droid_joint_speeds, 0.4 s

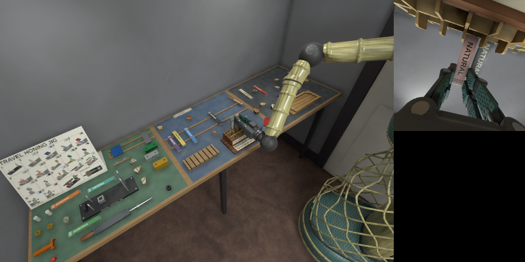R joints 82 -6 49 82 11 109 -48, 810 148 154, 93 -36 2, 36 93 0, 24. Torso joints 828. Base. Camera 415 940 954, 49 -52 -71, -80 -59 -11

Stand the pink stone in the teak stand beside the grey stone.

[0.01, 0.04, 0.07, 0.04, 0.07, -0.08, -0.02, 0.85, 0.000, 0.000, 0.000, 0.000]
